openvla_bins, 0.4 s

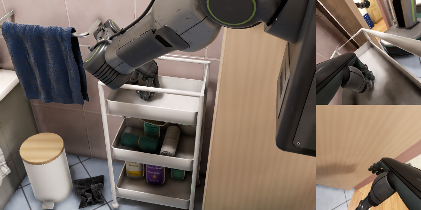R 867 55 877, 0 80 60, 28 -58 77, 114, tips 18 -13 147, 25 124 148, 5 125 149, -15 125 145, -33 123 122. L -43 -36 1222, 8 80 59, -95 -11 28, 0, tips 17 -44 149, 29 -58 149, 8 -63 150, -12 -49 68, -25 -48 62. Camera 1254, 0 -80 -61

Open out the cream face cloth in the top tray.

128 128 128 128 128 128 255 128 128 128 128 128 128 128 128 128 128 128 128 128 128 128 130 84 92 137 117 134 0 128 128 128 128 128 128 128 128 128 128 127 127 128 127 127
